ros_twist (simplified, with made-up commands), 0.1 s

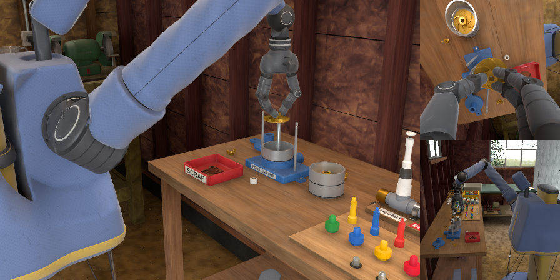R 664 -172 221, 0 0 -100, -94 34 0, 8, tips 0 -16 176, 15 15 177, -15 14 177. Base. Camera -263 -1198 594, 53 79 -32, 83 -56 -2

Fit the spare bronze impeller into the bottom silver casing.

twist: {linear: {x: 0.139, y: 0.116, z: -0.041}, angular: {x: 0.00, y: 0.00, z: 0.00}}
gripper: {position: 0.000}
thumb: {thumb_x: 0.000, thumb_y: 0.000, thumb_z: 0.000}
index: {index_x: 0.000, index_y: 0.000, index_z: 0.000}
middle: {middle_x: 0.000, middle_y: 0.000, middle_z: 0.000}
cmd_vel: {linear: {x: 0.000, y: 0.000}, angular: {z: 0.00}}
